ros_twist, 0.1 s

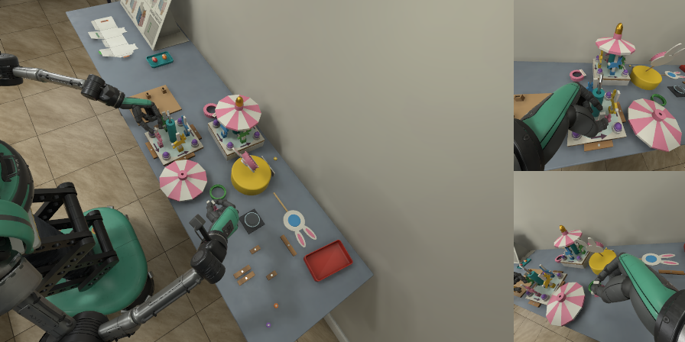R 520 -284 187, -2 80 -60, 100 2 -1, 0, tips 15 40 124, 16 56 125, 6 45 62, -10 42 56, -22 42 51. L 491 100 118, 11 -67 -74, -98 -18 1, 9, tips 15 -30 124, 15 -64 126, 6 -44 73, -10 -40 66, -22 -39 59. Base. Camera 374 -568 950, 36 36 -86, 84 -53 13

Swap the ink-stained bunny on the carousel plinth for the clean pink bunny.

right_twist: {linear: {x: 0.000, y: 0.000, z: 0.000}, angular: {x: 0.00, y: 0.00, z: 0.00}}
right_gripper: {position: 0.000}
right_thumb: {thumb_x: 0.000, thumb_y: 0.000, thumb_z: 0.000}
right_index: {index_x: 0.000, index_y: 0.000, index_z: 0.000}
right_middle: {middle_x: 0.000, middle_y: 0.000, middle_z: 0.000}
right_ring: {ring_x: 0.000, ring_y: 0.000, ring_z: 0.000}
right_little: {little_x: 0.000, little_y: 0.000, little_z: 0.000}
left_twist: {linear: {x: -0.004, y: 0.013, z: 0.163}, angular: {x: -0.08, y: -0.03, z: 0.20}}
left_gripper: {position: 0.009}
left_thumb: {thumb_x: 0.000, thumb_y: 0.000, thumb_z: 0.000}
left_index: {index_x: 0.000, index_y: 0.000, index_z: 0.000}
left_middle: {middle_x: -0.001, middle_y: 0.011, middle_z: 0.006}
left_ring: {ring_x: 0.000, ring_y: 0.000, ring_z: 0.000}
left_little: {little_x: 0.000, little_y: 0.000, little_z: 0.000}
cmd_vel: {linear: {x: 0.000, y: 0.000}, angular: {z: 0.00}}
